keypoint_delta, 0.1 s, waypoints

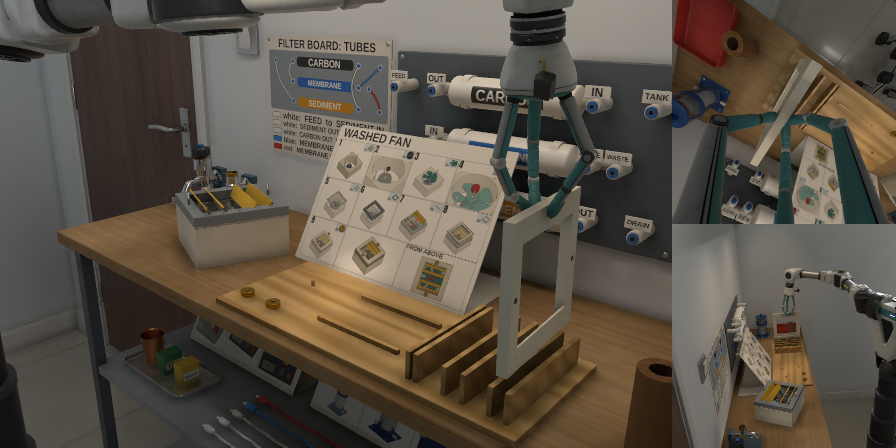R 250 243 772, 11 99 7, -75 4 66, 6, tips 0 -16 198, 5 5 196, -3 5 197. Base. Camera 513, 0 32 95, 100 1 0

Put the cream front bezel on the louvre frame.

R382485583617451485538506485t500538482i475473482m526466478 B500501500
